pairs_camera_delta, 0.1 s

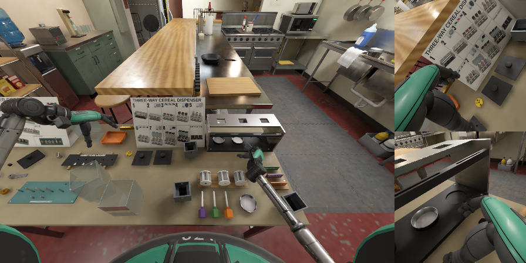R 276 117 740, -25 1 97, 91 -34 24, 83, tips 15 -2 124, 24 96 126, 7 95 125, -10 41 66, -22 39 59. L -386 12 537, -1 69 72, -43 65 -63, 96, tips 15 12 123, 21 -106 124, 4 -106 125, -13 -107 122, -28 -104 102. Base. Head 0 45. Camera 1458, 0 -70 -71

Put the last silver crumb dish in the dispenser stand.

R: position x=-6 y=+16 z=-50 rotation rx=+0.0 ry=-0.7 rz=-0.7 grip=+6 thumb thumb_x=+0 thumb_y=-3 thumb_z=+0 index index_x=+0 index_y=+4 index_z=+0 middle middle_x=+0 middle_y=+4 middle_z=+0 ring ring_x=+0 ring_y=+0 ring_z=+0 little little_x=+0 little_y=+0 little_z=-1 | L: position x=+0 y=+0 z=+0 | base forward=+0 left=+0 turn_left=+0.0 | head pan=-0.1 tilt=+0.0
